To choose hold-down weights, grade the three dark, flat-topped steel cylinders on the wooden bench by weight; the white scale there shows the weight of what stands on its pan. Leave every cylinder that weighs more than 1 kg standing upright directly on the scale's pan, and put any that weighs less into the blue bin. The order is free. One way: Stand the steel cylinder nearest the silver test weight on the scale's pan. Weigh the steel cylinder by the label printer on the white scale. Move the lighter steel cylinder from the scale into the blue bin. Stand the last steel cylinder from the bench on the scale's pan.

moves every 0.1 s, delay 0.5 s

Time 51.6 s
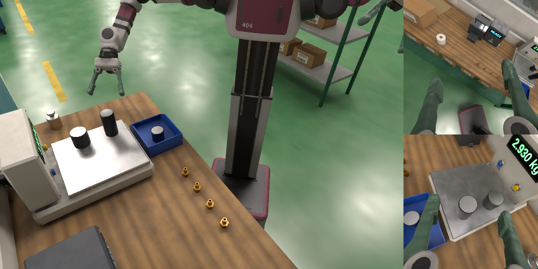C542 R411650461496564424400500504100e437588552 L598571400449563442415455527100e665546477

hold
hold
hold
hold
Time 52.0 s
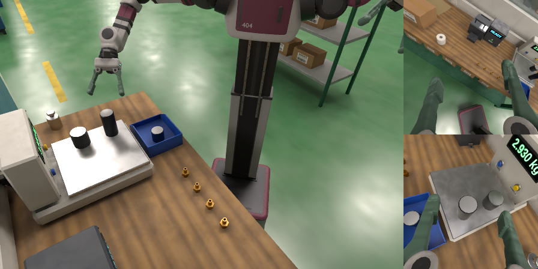C542 R411650461496564424400500504100e437589552 L598571400449563442415455527100e665546477

hold
hold
hold
hold
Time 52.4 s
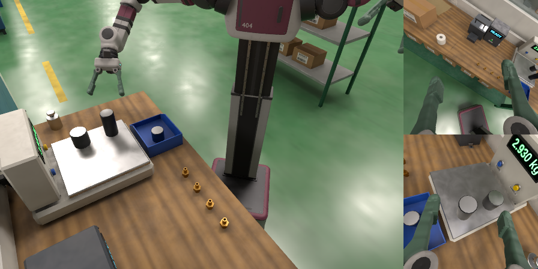C542 R411650461496564424400500504100e437589552 L598571400449563442415455527100e665546477

done
